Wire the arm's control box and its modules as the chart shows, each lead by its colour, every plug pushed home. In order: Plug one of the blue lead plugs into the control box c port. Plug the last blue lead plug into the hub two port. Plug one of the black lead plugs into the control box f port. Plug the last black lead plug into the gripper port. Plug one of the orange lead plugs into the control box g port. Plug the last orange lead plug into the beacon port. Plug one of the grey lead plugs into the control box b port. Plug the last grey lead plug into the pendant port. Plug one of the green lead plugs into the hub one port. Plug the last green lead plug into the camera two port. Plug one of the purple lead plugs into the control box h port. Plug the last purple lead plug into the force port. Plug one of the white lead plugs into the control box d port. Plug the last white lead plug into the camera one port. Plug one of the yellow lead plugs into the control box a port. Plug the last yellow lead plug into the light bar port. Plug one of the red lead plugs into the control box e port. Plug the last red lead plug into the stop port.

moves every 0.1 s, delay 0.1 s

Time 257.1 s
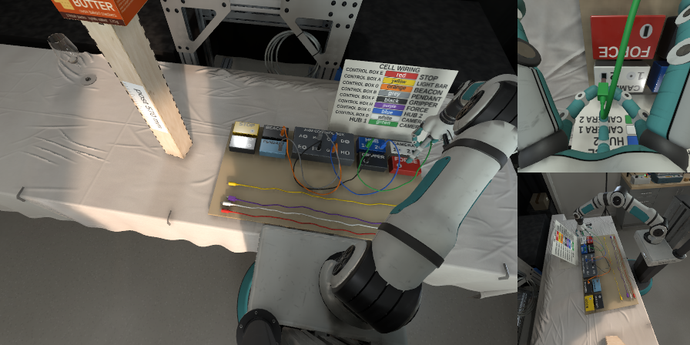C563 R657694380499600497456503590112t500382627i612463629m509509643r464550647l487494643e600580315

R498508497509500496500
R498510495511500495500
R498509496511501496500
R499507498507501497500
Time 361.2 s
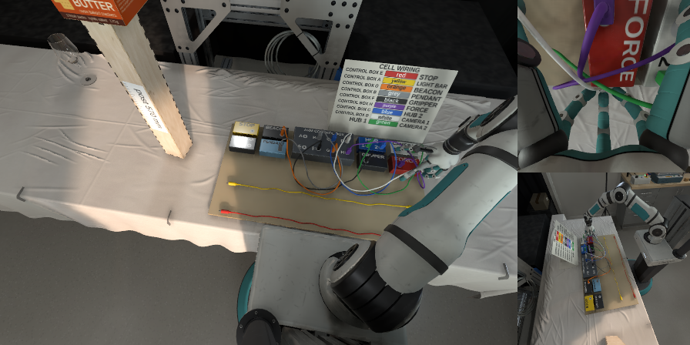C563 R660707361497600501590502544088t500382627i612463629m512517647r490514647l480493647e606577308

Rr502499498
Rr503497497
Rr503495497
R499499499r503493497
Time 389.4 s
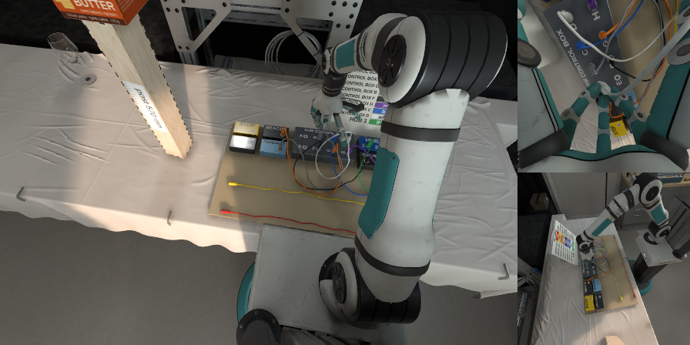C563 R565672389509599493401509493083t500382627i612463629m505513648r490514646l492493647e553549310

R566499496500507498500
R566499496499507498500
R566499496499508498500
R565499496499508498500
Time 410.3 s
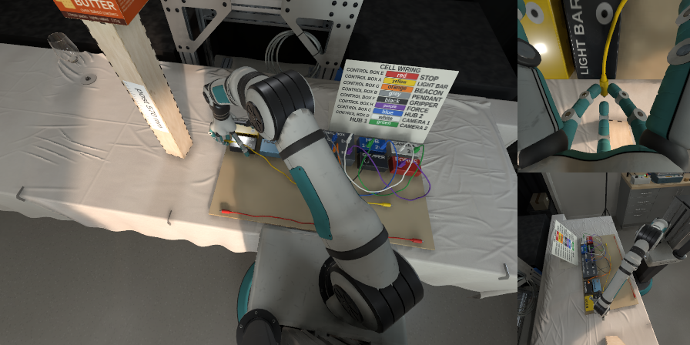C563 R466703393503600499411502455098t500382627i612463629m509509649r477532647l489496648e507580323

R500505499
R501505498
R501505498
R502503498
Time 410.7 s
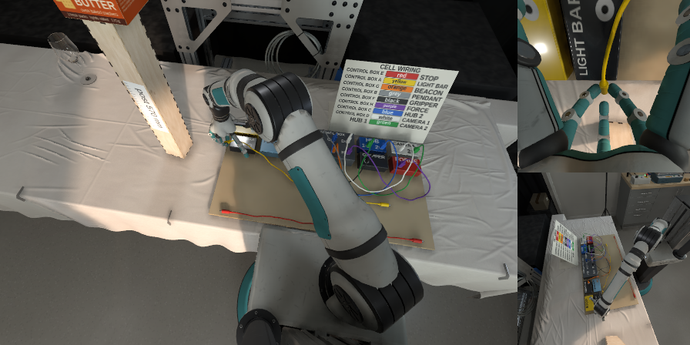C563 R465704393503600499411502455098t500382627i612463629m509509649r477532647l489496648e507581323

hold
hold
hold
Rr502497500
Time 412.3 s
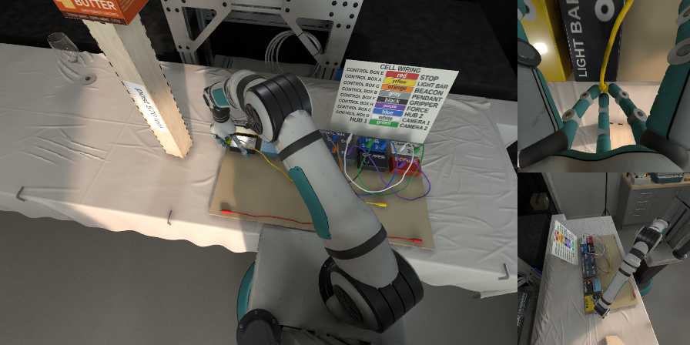C563 R466705393503600500411502455085t500382627i612463629m509509649r489516648l488497649e507582323

Rr506492495
Rr506491494
hold
hold
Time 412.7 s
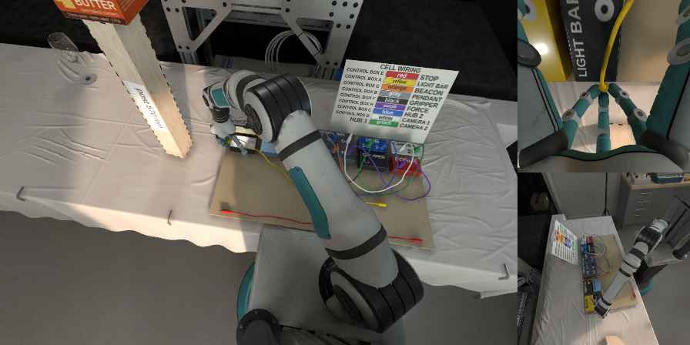C563 R466705393504600500411503455083t500382627i612463629m510509649r490513647l489496649e507582323

Rr501500500
hold
Rr502500500
Rr502499500
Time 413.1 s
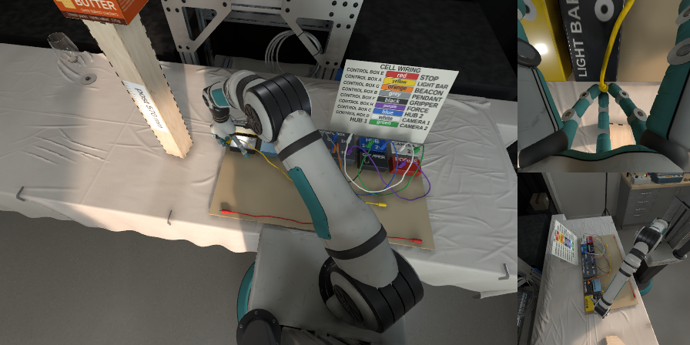C563 R466705393504600500411503455083t500382627i612463629m510509649r490514647l489496649e507582323

Rr503498499
R502501499r503497499
R503502498
R506505498
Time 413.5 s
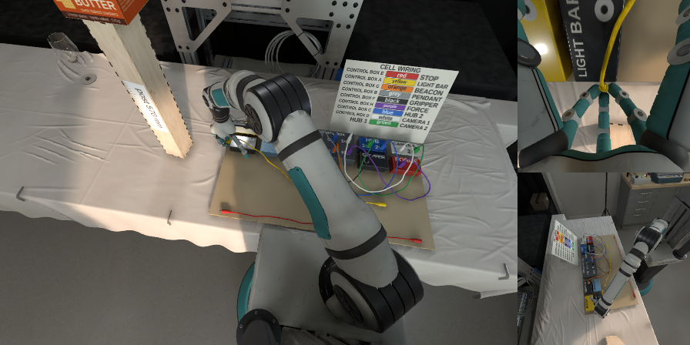C563 R466705393504600500411503455083t500382627i612463629m510509649r490514647l489497649e507582323

R507506498
R506504498r499500499
R503500498r497501499l513504493
R500497499r496501499
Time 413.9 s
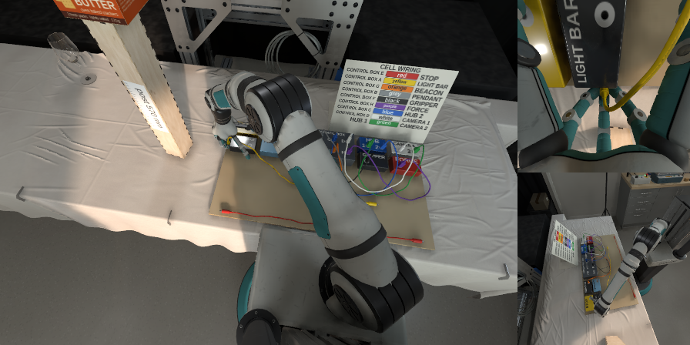C563 R467707393504600500411503455082t500382627i612463629m509510649r491513647l488498649e507582323

R497495499m491490493r497500499
R497495499r501500500
hold
hold
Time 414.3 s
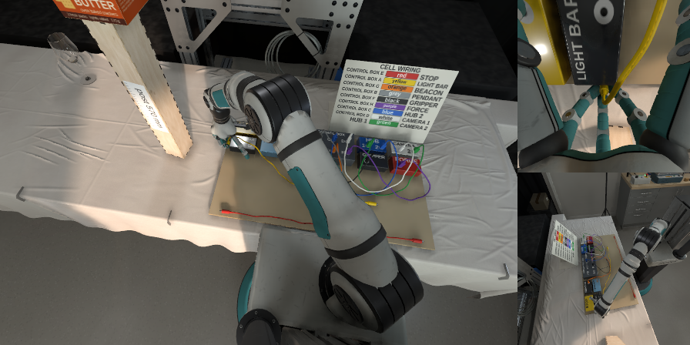C563 R466706393504600499411503455084t500382627i612463629m510508649r488514646l489496649e507582323

hold
hold
hold
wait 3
R500489499
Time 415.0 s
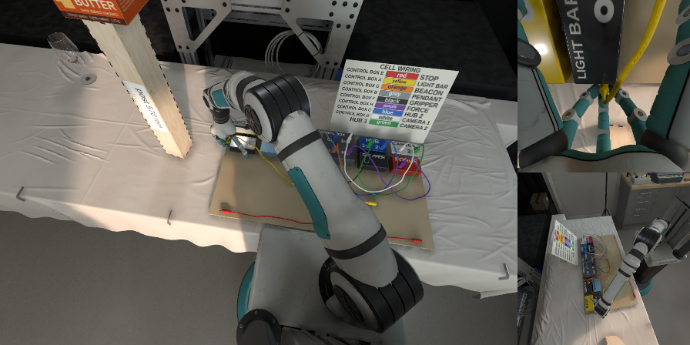C563 R466706393504600499411503455083t500382627i612463629m510508649r490514646l489496649e506582323

R501478499500501500500
R505463499500502500500
R509453499500504499500
R514443500500506499500
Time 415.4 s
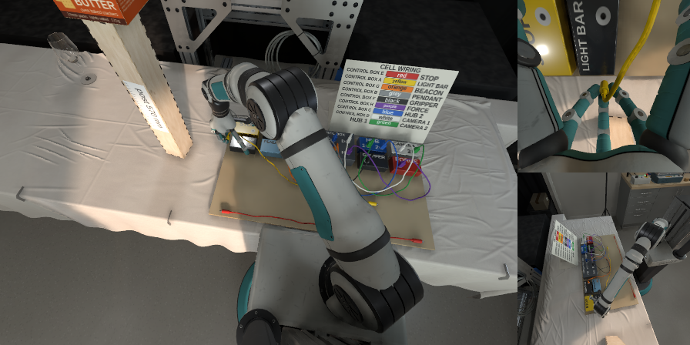C563 R467695393504600500410503457083t500382627i612463629m510508649r490514646l489496649e508577321

R521441501499509498500
R536451503499517498500
R552468504498524497500
R562484504498529497500
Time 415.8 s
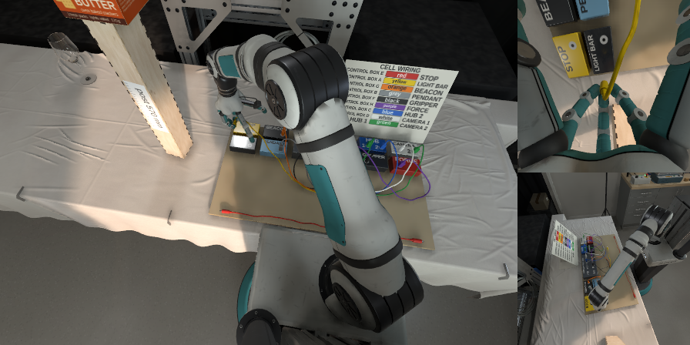C563 R479674394506600498403505475083t500382627i612463629m510508649r490514646l489496649e515564316

R566494504498531497500
R567499504497531497500
R566499505497531497500
R566499505497531497500
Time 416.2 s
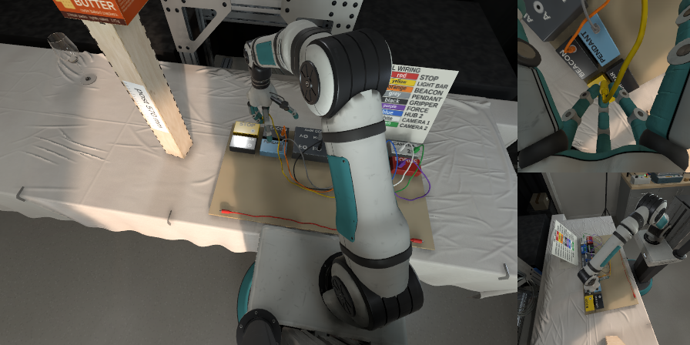C563 R509671396507599490404509525083t500382627i612463629m510508649r490514646l489496649e530558317

R566501505496531497500
R564510506494530497500
R559521506492528497500
R548532505489523497500
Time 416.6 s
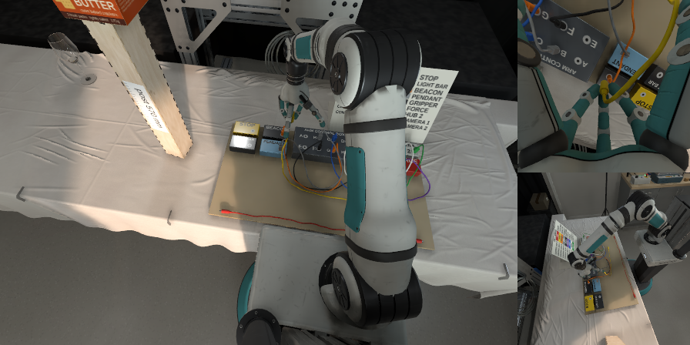C563 R533674399505598481421515560083t500382627i612463629m510508649r490514646l489496649e539561321

R535538503488516497500
R522532502491510498500
R513520501495506499500
R507508500498503500500
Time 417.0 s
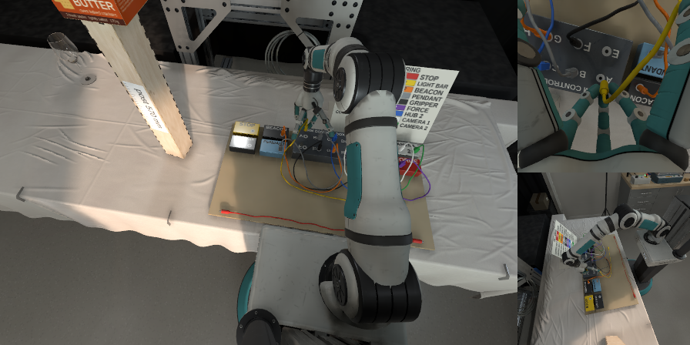C563 R546688399502594466437528572083t500382627i612463629m510508649r490514646l489496649e546576332

hold
hold
hold
hold
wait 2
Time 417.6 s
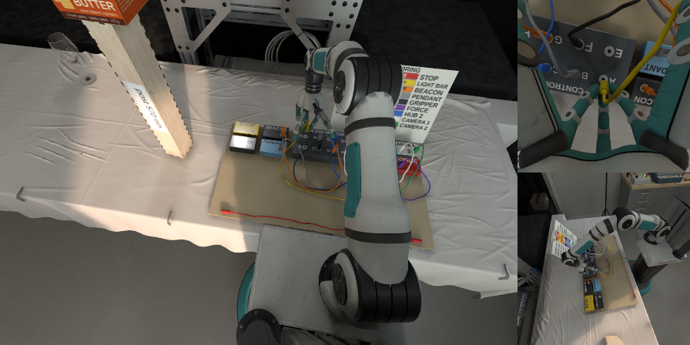C563 R547690400501594465438528573083t500382627i612463629m510508649r490514646l489496649e547579334

hold
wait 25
R501499498501501500500
R501501497505507499500
R502503496509513498500
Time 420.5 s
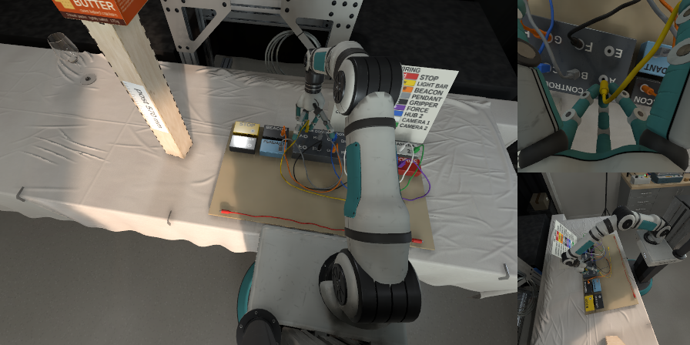C563 R547690400501594466439528574083t500382627i612463629m510508649r490514646l489496649e548578333

R502504495512517498500
R502504495511516498500
R502505496507510498500
R501506497
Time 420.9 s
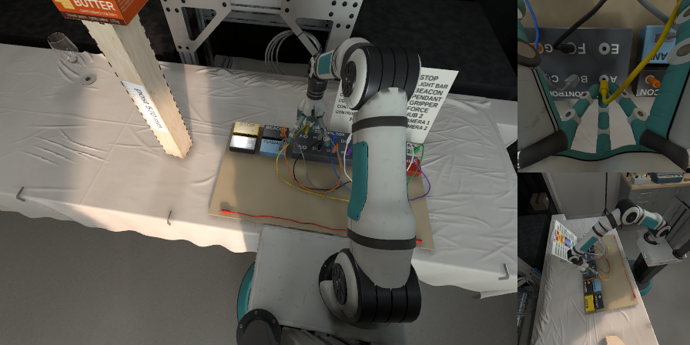C563 R547692399498598480458517589083t500382627i612463629m510508649r490514646l489496649e548570329

R500505498
R501504499
R501503500
R501503500
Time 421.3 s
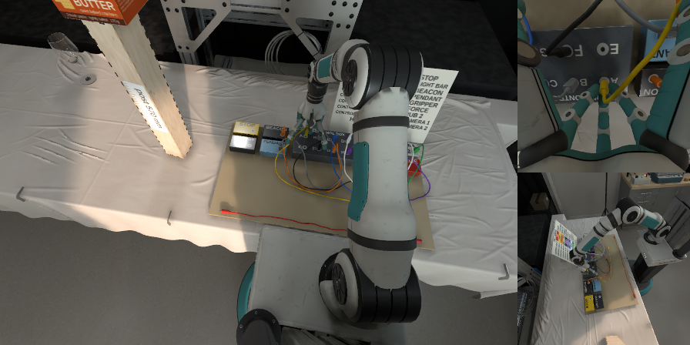C563 R548695398499598481459517590083t500382627i612463629m510508649r490514646l489496649e549571329

R501503500
R501503499
hold
hold
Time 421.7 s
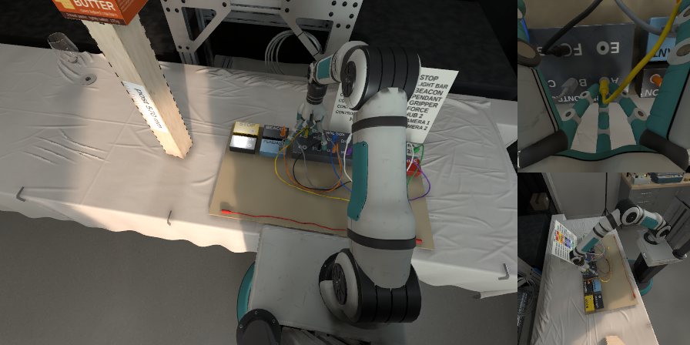C563 R548696399499598481459516590083t500382627i612463629m511508649r490514646l489496649e549572330

hold
hold
hold
hold
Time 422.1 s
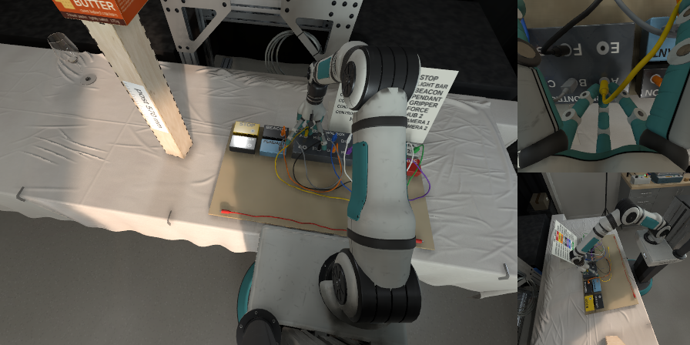C563 R548696399499598481459516590083t500382627i612463629m511508649r490514646l489496649e549572330

hold
hold
hold
R501503498
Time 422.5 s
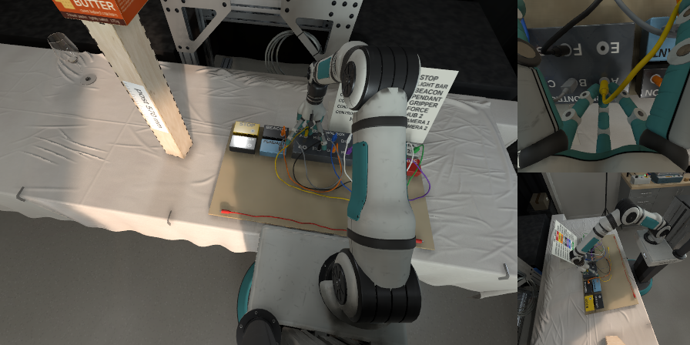C563 R548696399499598481459516590083t500382627i612463629m511508649r490514646l489496649e549572330

R501505498
R501507498
R501508498
R500508498
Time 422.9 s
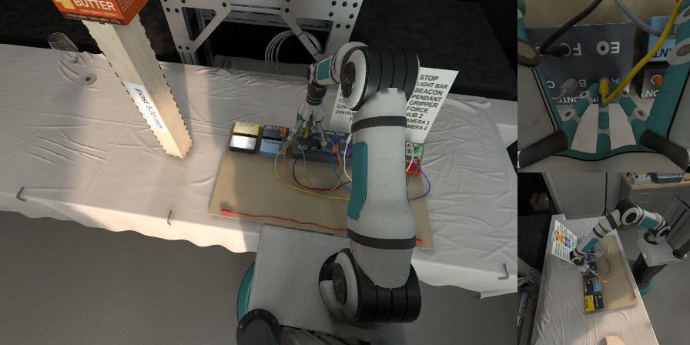C563 R548697399499598482459516590083t500382627i612463629m511506648r490514646l490495648e549573330

R500508498
R501507498
R501508497r501499500
hold
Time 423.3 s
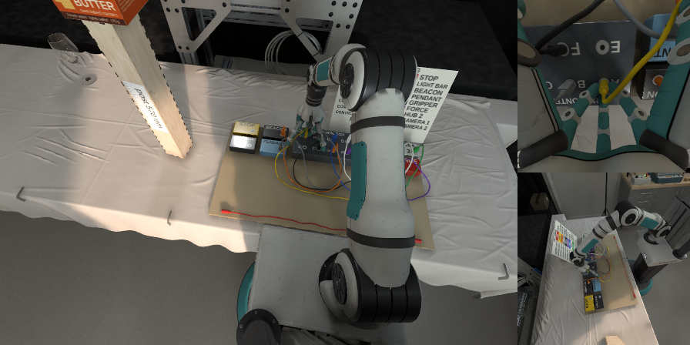C563 R548698399499598482459516590083t500382627i612463629m512506648r490514646l490494648e549574331

hold
R501503496
R501501496r500500501
R501501497
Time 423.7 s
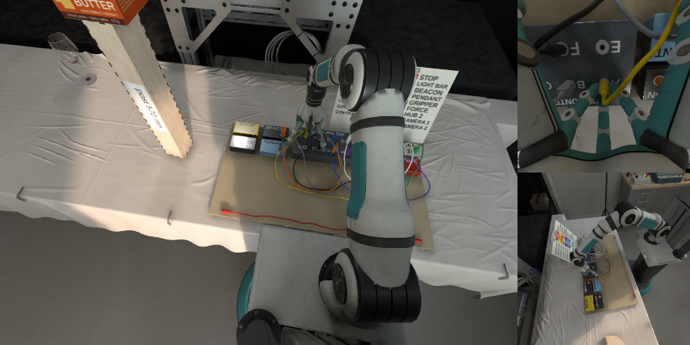C563 R548699399499598482459516590082t500382627i612463629m511506648r491513646l490495648e549573331

R500501497
hold
hold
Rm504505500r496505500l495498500
Rl494498501
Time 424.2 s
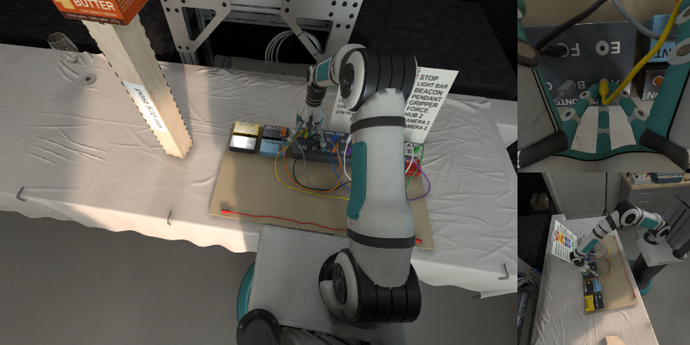C563 R548699399499598482459516590082t500382627i612463629m511507648r490513647l489496648e548573331

Rm504505500r496505500l494498500
Rm504506500r496505499l494498500
Rm503504501r497506499l494497500
Rr497506499l492497501
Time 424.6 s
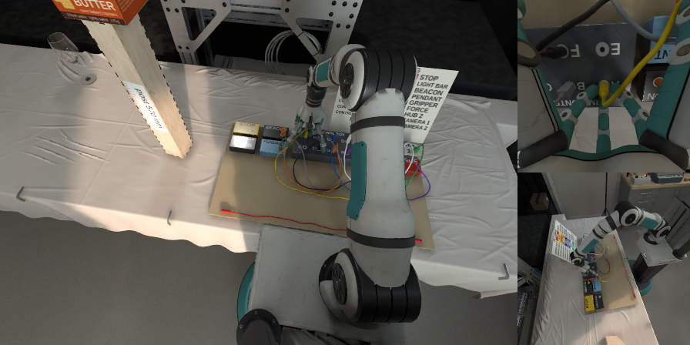C563 R547699399499598481459517590089t500382627i612463629m515512647r488516646l485494648e548573331

Rm502503503r497506499l491497503
R501500499m500501502r494507501l493498503
Rr494507502l500501502
Rm501503502l505503500
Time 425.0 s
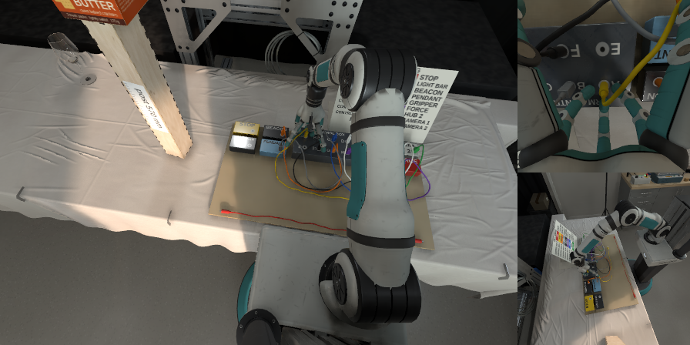C563 R548699399499598481459516590096t500382627i612463629m515512648r483524645l479491649e549573331

Rm501501500r496505502l503502500
Rm501502500r495506503l504503500
R501499499m501502499r494507503l502501500
R501488500501500500500r493508503l500501500
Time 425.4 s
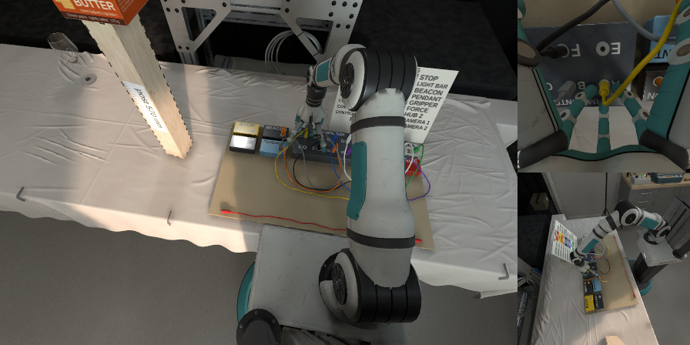C563 R548699399499598482459516590097t500382627i612463629m516513649r482525645l483493649e548573331

R501473502504500500500m499500500r492508503l499499500
R502458502510501499500m499501500r498502501l498499499
R505451498514503498500m498502499r503497499l496499499
R515451485511509498500m498503499r504496499l495499499
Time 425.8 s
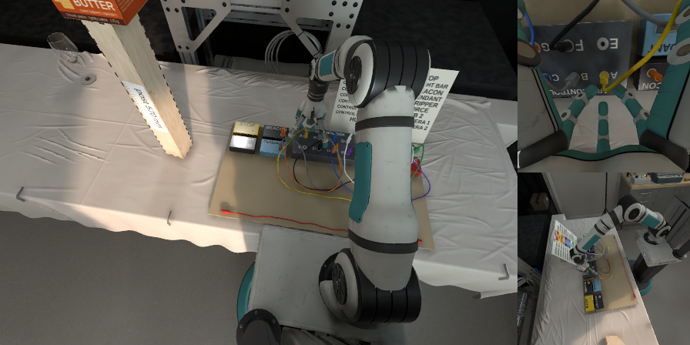C563 R548689399499599488460510591105t500382627i612463629m516514648r475533648l483494649e548565325

R525458472506517499500r504496499l497500499
R535474461502523500500
R540488455499527501500
R542496452499529501500m499501499
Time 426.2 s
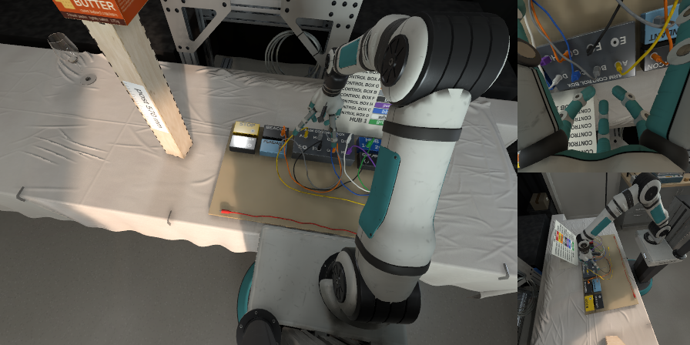C563 R557672390500600500481500598101t500382627i612463629m514517647r479529647l479493647e552548309

R543498451499529500500
R543499451499529500500m500501500
R543499452499529500500
R543499451499529500500
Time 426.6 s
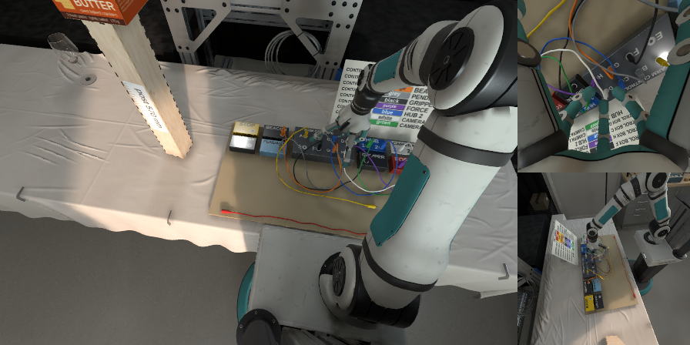C563 R575671370499600500524501597100t500382627i612463629m513518646r480528647l479493647e558540297

R543500451499529500500
R543502452499529501500
R542506453499529501500
R539519457499526500500
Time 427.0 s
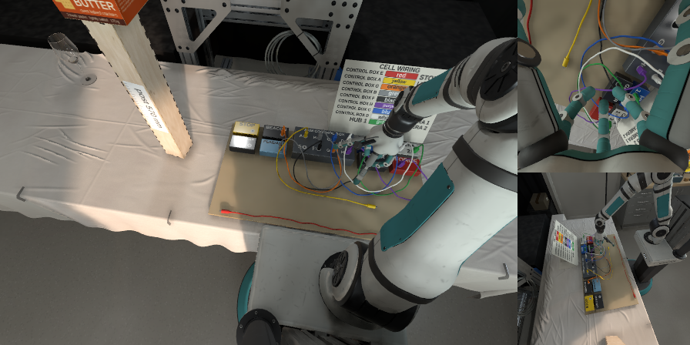C562 R595672347497600500567502574101t500382627i612463629m513518647r480528647l479493647e565536284

R534533462499522499500
R527544470500518500500
R520546478500513500500
R512537486500508499500
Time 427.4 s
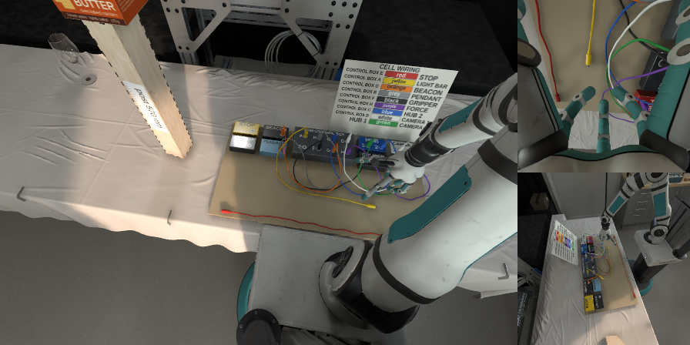C562 R608684334496600500585503552101t500382627i612463629m513518647r480528647l479493647e574539287

R507523492500504499500
R503511495500502499500
hold
hold
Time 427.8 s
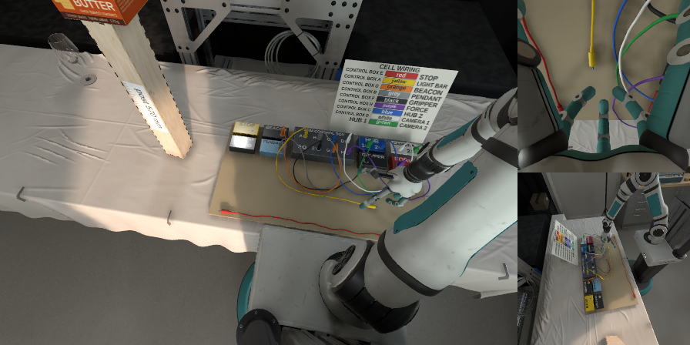C562 R611696329497600501590503544101t500382627i612463629m513518647r480528647l479493647e581544292

hold
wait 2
R499499500
hold
hold
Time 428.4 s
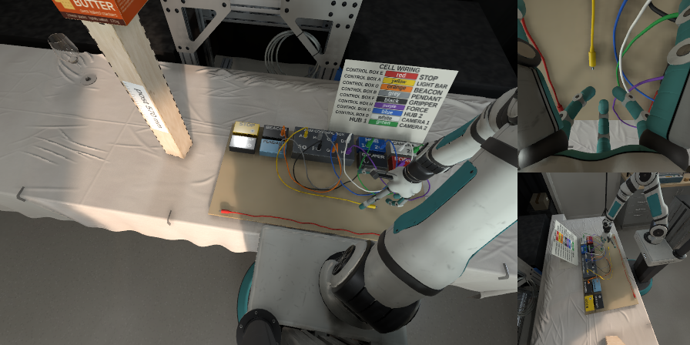C562 R611696329497600500589502545101t500382627i612463629m513518647r480528647l479493647e581544292

hold
R490510493499501497500
R481521488499503494500
R479530487499503493500
